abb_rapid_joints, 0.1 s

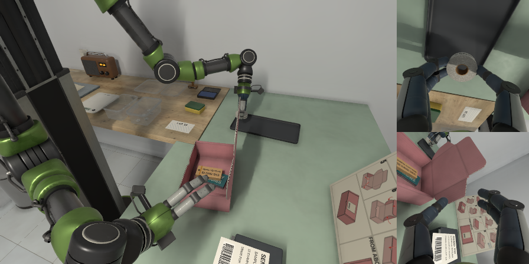R joints 30 -2 104 53 -109 -59, 501 -209 203, 58 82 -5, 35 -19 92, 55, tips 0 -37 146, 12 36 147, -12 35 147. L joints 24 23 73 39 -109 77, 562 365 66, 0 0 -100, 4 -100 0, 48, tips 0 32 145, 12 -33 146, -12 -33 146. Torso joints 701. Base. Camera 580 -496 588, -21 78 -59, 97 23 -4
T_ROB_R: MoveAbsJ [30.4,-2.4,104.3,52.7,-108.5,-58.8], vmax, fine, tool0;
T_ROB_R: g_MoveTo 55.4;
T_ROB_R: Set_thumb [0.0,-37.1,145.9];
T_ROB_R: Set_index [11.5,35.5,146.8];
T_ROB_R: Set_middle [-11.5,35.3,147.0];
T_ROB_L: MoveAbsJ [24.3,22.6,73.4,39.2,-108.7,76.7], vmax, fine, tool0;
T_ROB_L: g_MoveTo 47.6;
T_ROB_L: Set_thumb [0.0,32.0,145.0];
T_ROB_L: Set_index [11.5,-32.6,146.5];
T_ROB_L: Set_middle [-11.5,-32.7,146.4];
Set_torso [701.1];
Set_base [0.0,0.0,0.0];

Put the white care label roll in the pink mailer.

T_ROB_R: g_MoveTo 55.5;
T_ROB_R: Set_thumb [0.0,-37.7,146.0];
T_ROB_R: Set_index [11.5,35.7,146.8];
T_ROB_R: Set_middle [-11.5,35.5,147.0];
T_ROB_L: MoveAbsJ [23.9,20.2,77.9,39.7,-109.4,78.4], vmax, fine, tool0;
T_ROB_L: g_MoveTo 32.8;
T_ROB_L: Set_thumb [0.0,19.8,142.4];
T_ROB_L: Set_index [11.5,-21.7,144.5];
T_ROB_L: Set_middle [-11.5,-21.8,144.4];
Set_base [-0.1,0.0,0.0];
